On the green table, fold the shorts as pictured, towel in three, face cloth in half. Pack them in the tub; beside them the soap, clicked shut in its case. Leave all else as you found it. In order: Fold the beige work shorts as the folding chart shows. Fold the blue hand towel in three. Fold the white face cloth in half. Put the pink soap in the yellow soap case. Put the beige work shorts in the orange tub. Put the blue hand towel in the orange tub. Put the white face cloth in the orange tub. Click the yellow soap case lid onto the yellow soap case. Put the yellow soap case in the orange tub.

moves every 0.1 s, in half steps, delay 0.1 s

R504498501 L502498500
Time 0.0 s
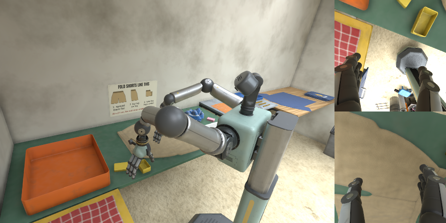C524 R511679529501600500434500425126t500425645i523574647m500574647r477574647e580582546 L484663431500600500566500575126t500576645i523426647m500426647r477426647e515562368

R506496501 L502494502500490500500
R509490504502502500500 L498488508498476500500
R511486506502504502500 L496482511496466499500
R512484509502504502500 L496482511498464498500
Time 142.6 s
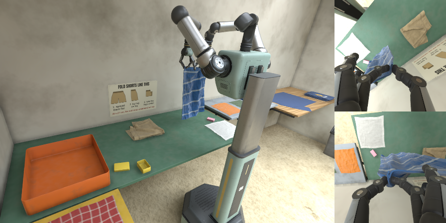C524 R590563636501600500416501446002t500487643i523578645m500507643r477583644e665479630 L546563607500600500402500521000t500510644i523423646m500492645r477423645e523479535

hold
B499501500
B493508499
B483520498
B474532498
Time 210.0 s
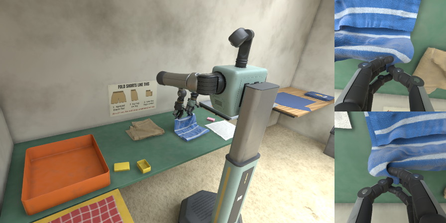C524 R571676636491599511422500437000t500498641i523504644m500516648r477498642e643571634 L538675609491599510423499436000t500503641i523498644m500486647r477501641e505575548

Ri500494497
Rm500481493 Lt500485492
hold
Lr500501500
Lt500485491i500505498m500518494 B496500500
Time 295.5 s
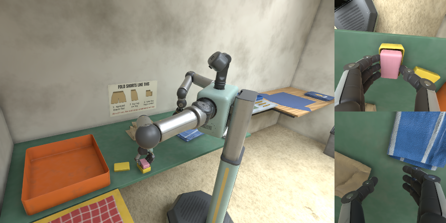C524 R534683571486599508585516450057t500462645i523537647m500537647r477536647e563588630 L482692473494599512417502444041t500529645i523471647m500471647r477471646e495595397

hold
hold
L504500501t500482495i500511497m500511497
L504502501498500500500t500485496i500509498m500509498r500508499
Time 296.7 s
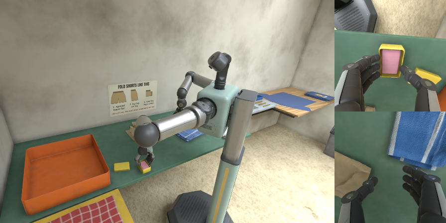C524 R534683571486599508585516450057t500462645i523537647m500537647r477536647e563588630 L482693473495599510417501444045t500531645i523469646m500469647r477469647e494595399

hold
L502496500i500499500
Lt500503500i500497500m500497500r500497500
L502492500t500502500i500498500m500498500r500498500
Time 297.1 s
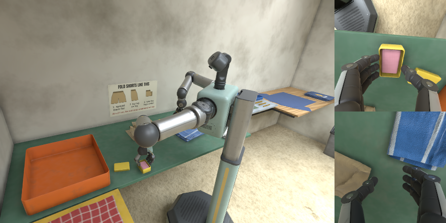C524 R534683571486599508585516450057t500462645i523537647m500537647r477536647e563588630 L482693473495599510417501444050t500535645i523467646m500467647r477467646e494595399

L502482502t500504500i500497500m500496500r500496500
L503472505498500500500t500502500i500499500m500499500r500498500
L504458509496500499500t500504500i500496500m500496500r500496500
L504446517494502501500t500502500i500498500m500499500r500499500
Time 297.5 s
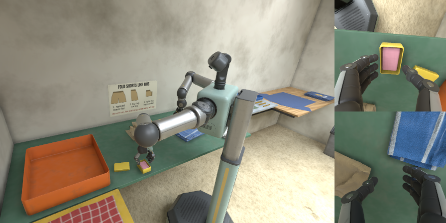C524 R534683571486599508585516450057t500462645i523537647m500537647r477536647e563588630 L482690474495599510417501444055t500537645i523465646m500464647r477464646e494594399

L503440531494502501500t500505500i500495500m500495500r500496500
L504442546496500499500t500502500i500499500m500499500r500499500
L508446559497500497500t500505500i500496500m500495500r500495500e456454570
L511454564497500497500t500504500i500496500m500496500r500495500e457442577
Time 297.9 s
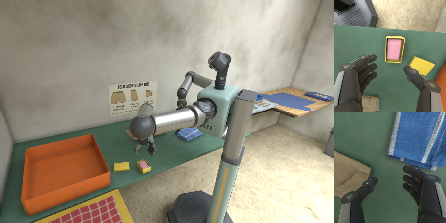C524 R534683571486599508585516450057t500462645i523537647m500537647r477536647e563588630 L482678480495600506417500445062t500540645i523461646m500461647r477462646e488588406

L507472542r500496500e475458552
L505490515
hold
L503498497500500500500
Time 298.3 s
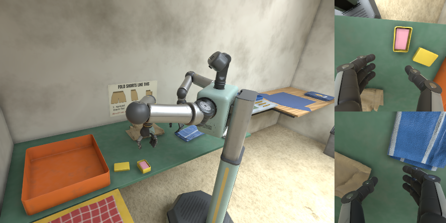C524 R534683572486599508585516450057t500462645i523537647m500537647r477536647e563588630 L484671489497600504417500445068t500544645i523458646m500458647r477458646e482580416

hold
R501498504 L503498507
R495494515500494500500e513484507 L507498524
R488490526500490500500t500499500i500501500m500501500r500501500e524466513 L512496541498500502500
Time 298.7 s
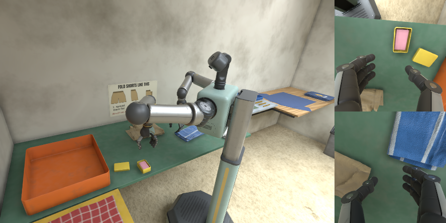C524 R534683572486599508585516450057t500462645i523537647m500537647r477536647e563588630 L484671489497600504417500445069t500544645i523458646m500458647r477458646e482580417

R484488535500486502500e532458515 L515496554e475462580
R481486539500484502500e534462515 L517496563498500502500e476458585
R479486542500482500500t500499500m500501500r500501500e537476518 L518494569497500503500e476466591
R474486546500480500500t500499500i500501500m500501500r500501500e539490521 L521496572497500503500
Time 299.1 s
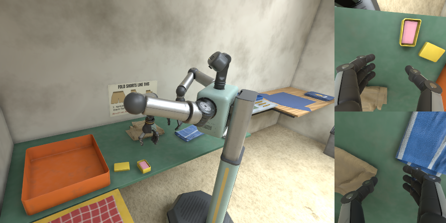C524 R530681578485599507590517459058t500461645i523537647m500537647r477537647e569580633 L486671500496600503417498445069t500544645i523457646m500457647r477458646e477573431

R471486547500478502500e537498518 L521498576497498503500
R467488548502476502500t500498500i500502500m500501500r500502500 L521500582
R464488552502476502500m500501500 L522500587497500503500
R460488553502474502500 L524500587497500503500e506490614
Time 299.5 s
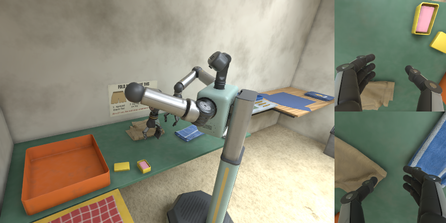C524 R523679588483599505595517474059t500461645i523538647m500538647r477538647e577578638 L490671517494600500417495444069t500544645i523457646m500457647r477458646e474569453

R458490554502472502500m500502500 L524502589497500503500e520474615
R454492553502470502500t500498500i500501500r500501500 L522504589497500505500e527480612
R452494553502470502500 L522504589497500505500e528498608
R450496551502470502500i500502500r500502500 L522506589497500503500e530508600
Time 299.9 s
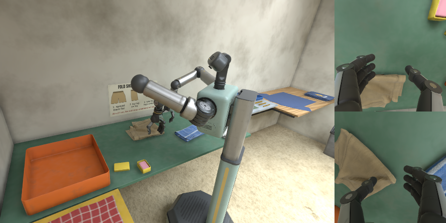C524 R514677600481598501598519494062t500459645i523539647m500539647r477539647e582579640 L495672536490599497417490444069t500544645i523457646m500457647r477458646e477566479

R449498548502470502500m500501500 L520510586497500503500e535512595
R449500546502470502500t500499500m500502500r500502500 L521512582497500503500e538516590
R450500544500470502500t500499500i500501500 L522510578497500503500
R452502541500472502500t500498500i500501500m500502500 L519510574497500505500
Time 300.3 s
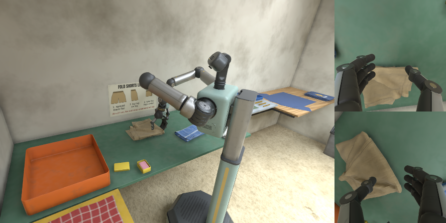C524 R502677612481598497597520516064t500458645i523540647m500540647r477540647e581579639 L499674555488599494418486445069t500544645i523457646m500457647r477458646e485568500

R455506537502474502500r500501500 L518512567
R456506534501476504500i500502500r500501500 L515514563497500503500
R457506528501478504500 L515514554497500503500
R462506527502480502500t500499500m500501500r500501500 L514514548499500504500
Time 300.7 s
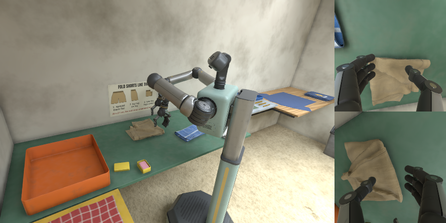C524 R492678621480598493591521535067t500457645i523541647m500542647r477541647e575580637 L503677571485598491418483445069t500544645i523457646m500457647r477458646e495572516

R467508522500482502500r500501500 L512512541499500504500
R472510518500484502500 L510514537
R476510515502488502500 L510514531500500502500
R478508509502490502500t500499500m500501500r500501500 L509512524498500502500
